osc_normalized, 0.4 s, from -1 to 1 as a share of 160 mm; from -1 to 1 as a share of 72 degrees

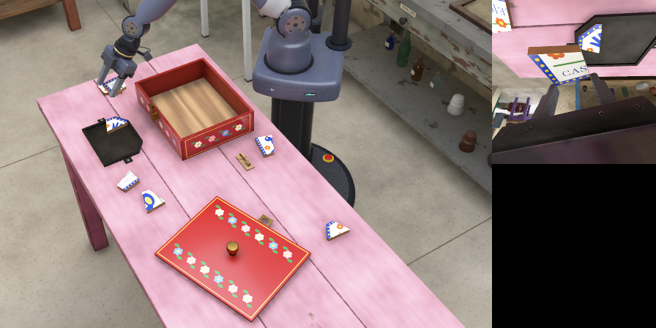R 308 -538 135, 33 -44 -83, 59 79 -17, 57. Base. Camera 1728 186 1363, -68 -14 -72, -19 98 -1

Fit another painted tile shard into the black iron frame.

[0.486, -0.258, -0.266, 0.054, -0.085, -0.093, 0.14, 0.000, 0.000, 0.000]
